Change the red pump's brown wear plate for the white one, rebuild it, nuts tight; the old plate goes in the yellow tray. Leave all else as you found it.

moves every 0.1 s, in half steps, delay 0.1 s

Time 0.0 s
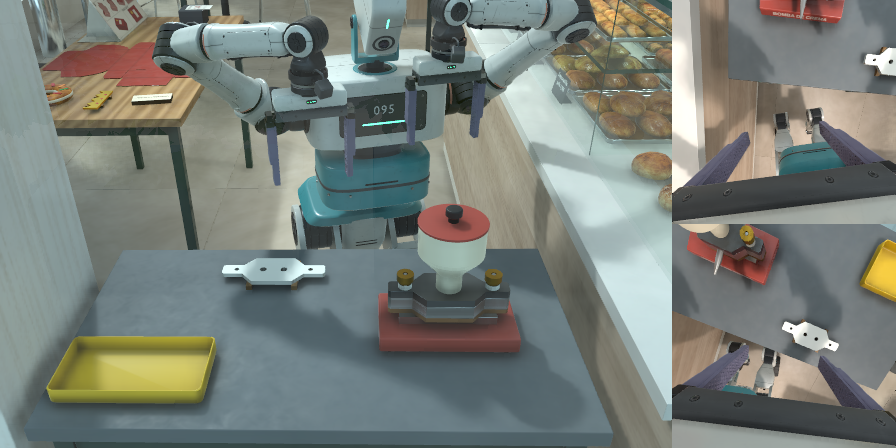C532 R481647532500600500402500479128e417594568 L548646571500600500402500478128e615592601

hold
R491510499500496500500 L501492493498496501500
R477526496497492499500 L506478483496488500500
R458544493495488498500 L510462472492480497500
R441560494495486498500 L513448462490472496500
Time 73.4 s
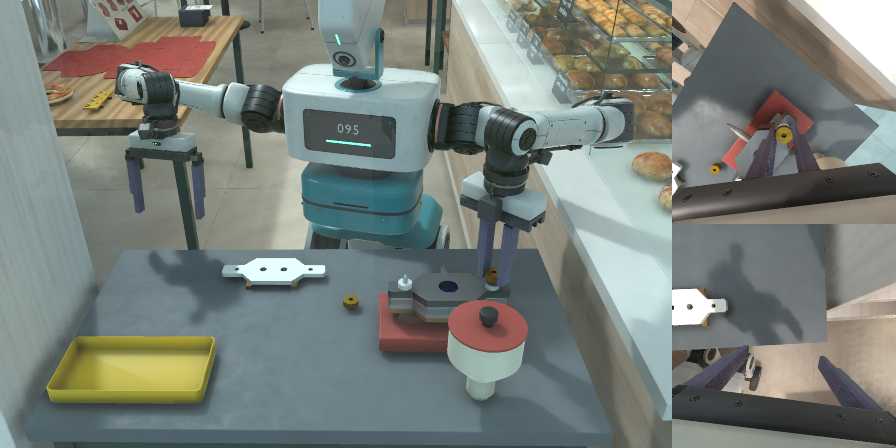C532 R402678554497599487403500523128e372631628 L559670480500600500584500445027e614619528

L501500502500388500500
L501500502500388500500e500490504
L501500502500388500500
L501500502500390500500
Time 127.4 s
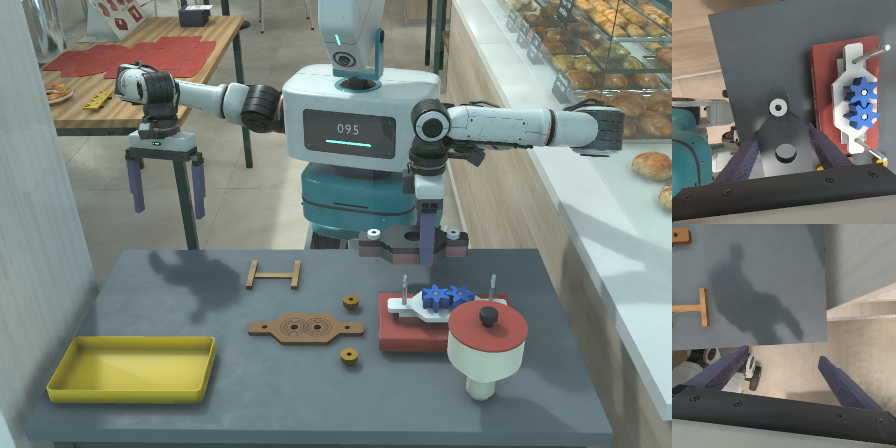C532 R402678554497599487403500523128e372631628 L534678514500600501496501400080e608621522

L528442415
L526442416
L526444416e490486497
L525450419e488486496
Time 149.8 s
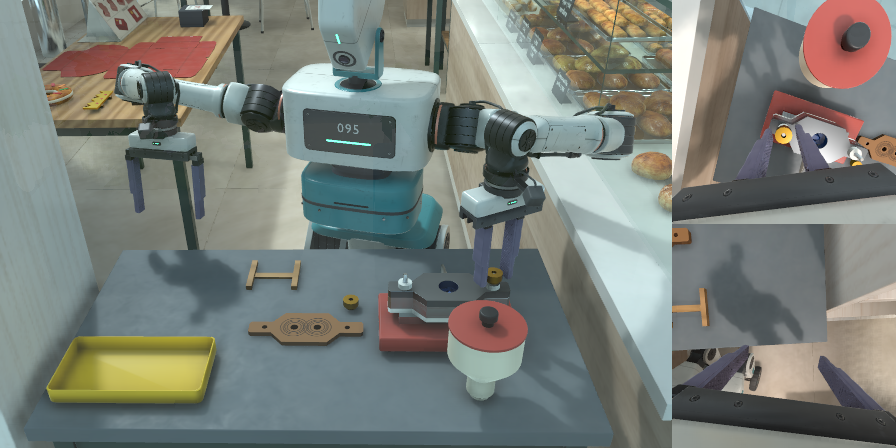C532 R402678554497599487403500523128e372631628 L559671481500600500414500448042e615625526

L500500500500390500500e500490504
L500500500500388500500
L500500500500388500500
L500500500500388500500
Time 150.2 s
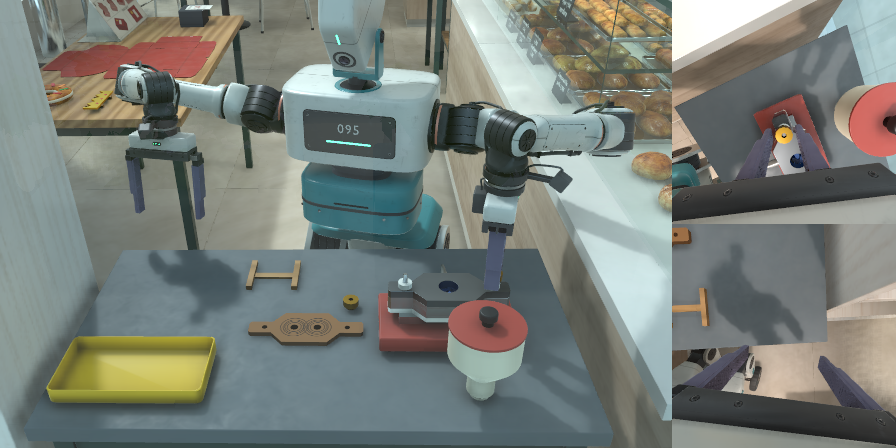C532 R402678554497599487403500523128e372631628 L559671481500600500481500402042e615624527

L500500500500388500500e502490506
L500500500500390500500
L500500500500390500500
L500500500501388502500
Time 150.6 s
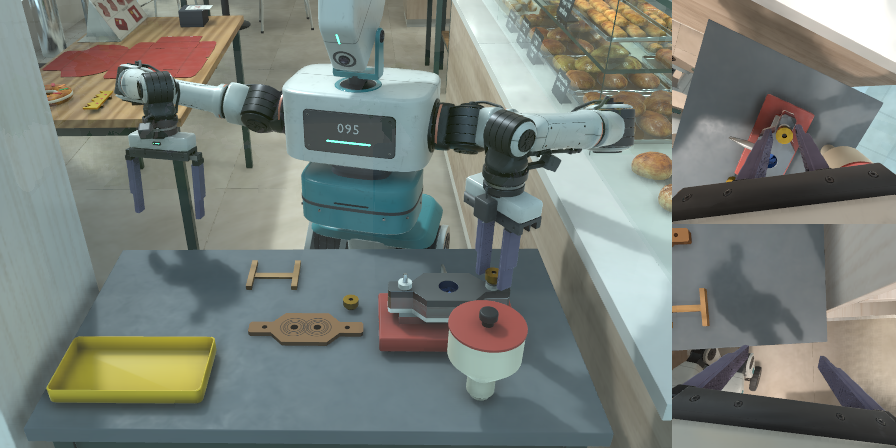C532 R402678554497599487403500523128e372631628 L559671481500600500560500420042e615622527

L500500500500388500500e503490507
L500500500500388500500
L500500500500388500500
L500500500500388500500
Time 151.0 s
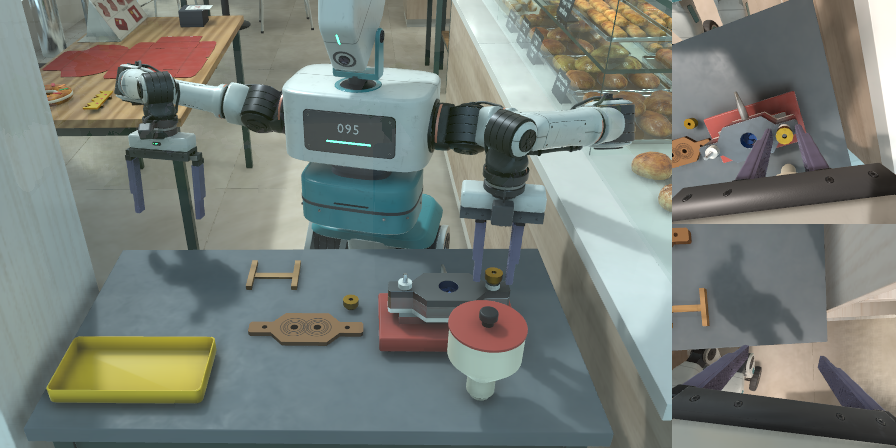C532 R402678554497599487403500523128e372631628 L559671481500600500600500491042e615620528

L500500500500390500500e500490504
L500500500500390500500
L500500500500388500500
L500500500500388500474
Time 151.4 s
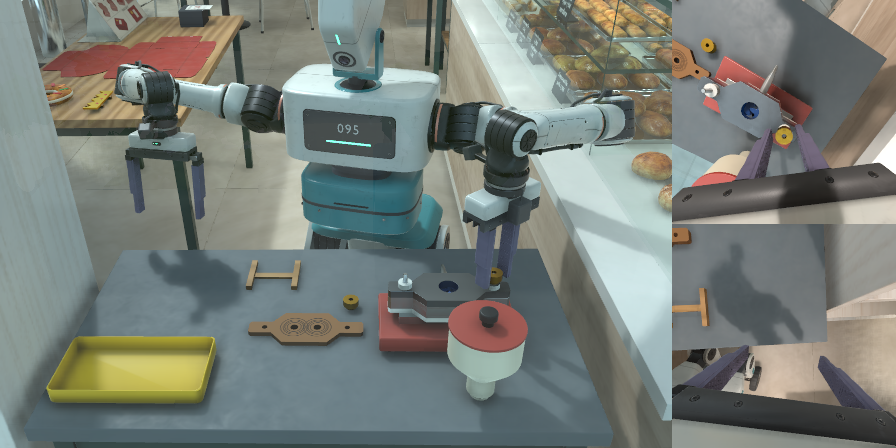C532 R402678554497599487403500523128e372631628 L559671480500600500566500575042e615619529

L500500500500390500500e498486505
L500500500500396500500
L500498500500434500500
L500500500
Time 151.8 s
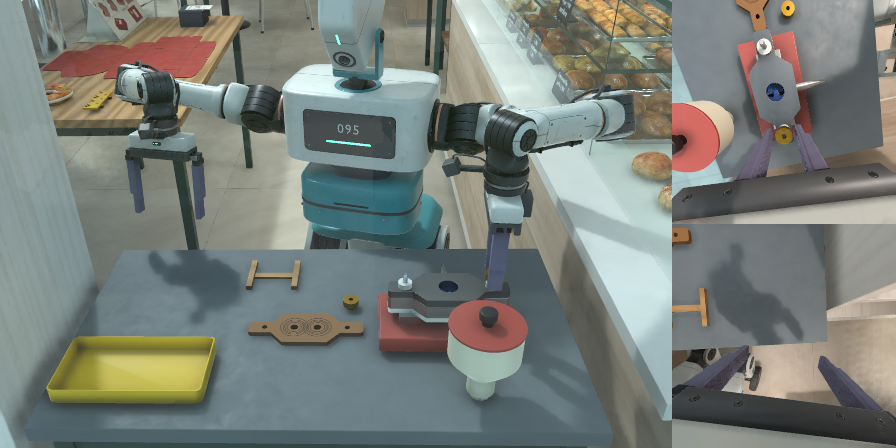C532 R402678554497599487403500523128e372631628 L559671480500600499505501600030e615617529

hold
hold
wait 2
L500500500500546500500
L500500500500592500500
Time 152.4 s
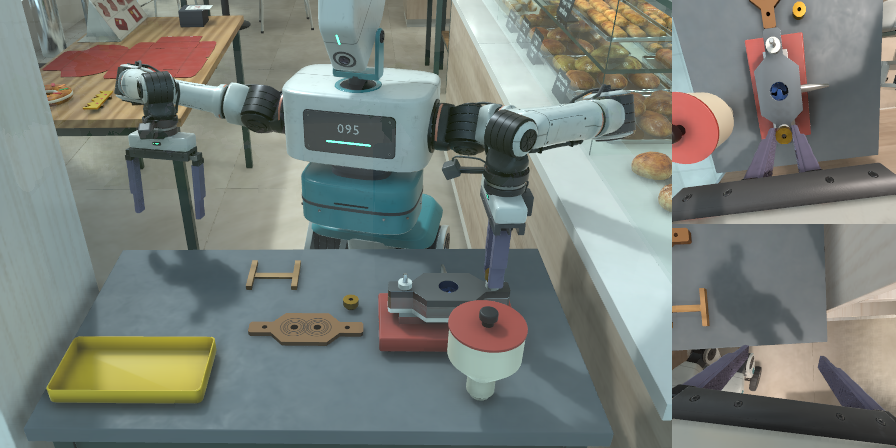C532 R402678554497599487403500523128e372631628 L559671480500600500505500600028e614617529

L500500500500610500500
L500500500500612500500e498504496
L500500500500612500500
L500500500500610500500
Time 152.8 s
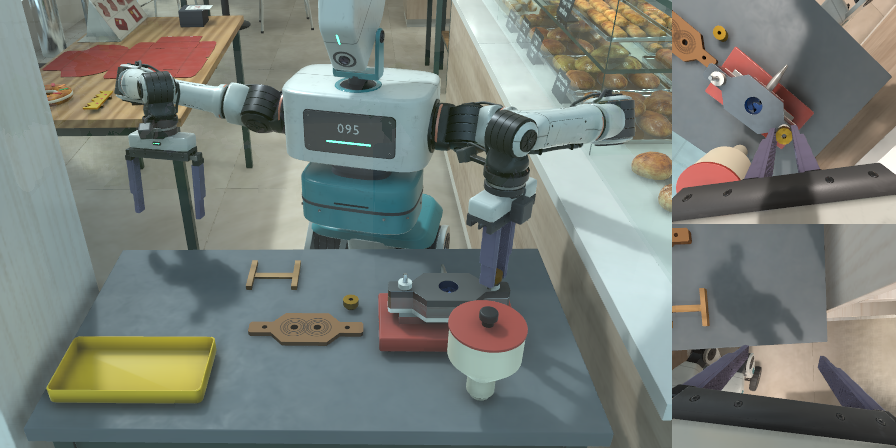C532 R402678554497599487403500523128e372631628 L559671481500600500583500556027e615619528

L500500500500610500500
L500500500500612500500e499504498
L499500498500612500500
L499500498498612501500
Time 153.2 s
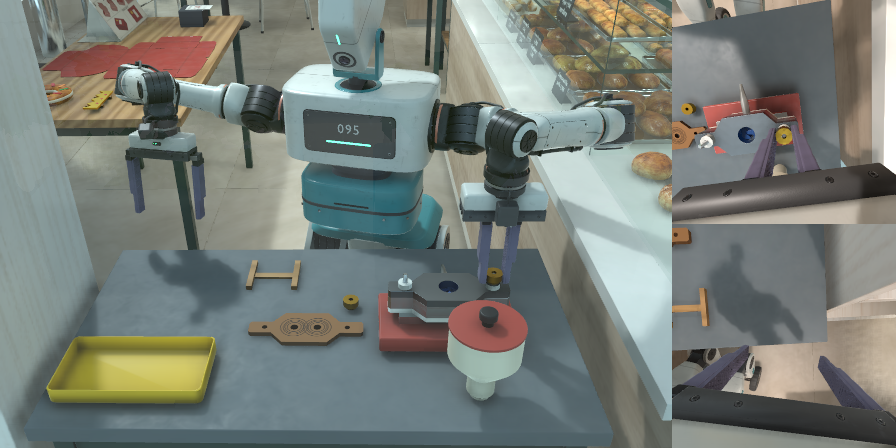C532 R402678554497599487403500523128e372631628 L559671481500600500599500486027e615620528

L499500498498612501500
L497500499500612500500e499502498
L497500499498612501500
L497500499498612501500
